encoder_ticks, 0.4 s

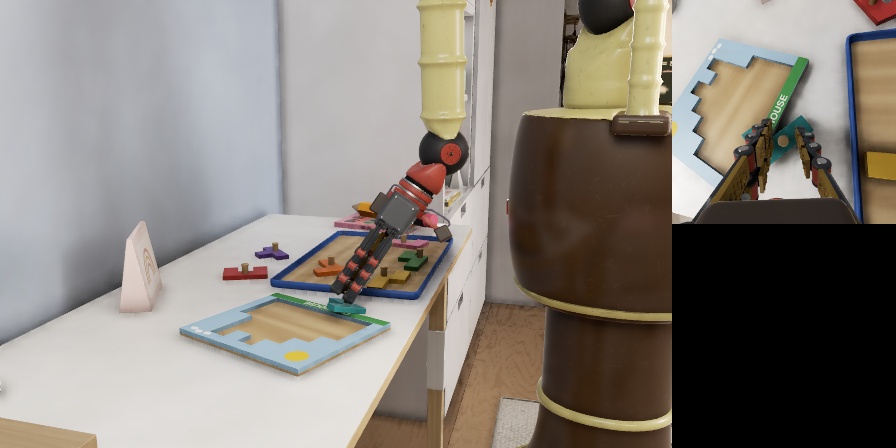R joints -45 22 67 93 11 -38 23, 404 329 46, 49 32 -82, 25 -94 -22, 30. Torso joints 247. Camera -53 1347 400, 42 -88 -22, -91 -42 -1
1535,2302,2807,3107,2177,1619,2306,30,247

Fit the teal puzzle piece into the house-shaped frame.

1536,2301,2807,3108,2176,1619,2306,7,247
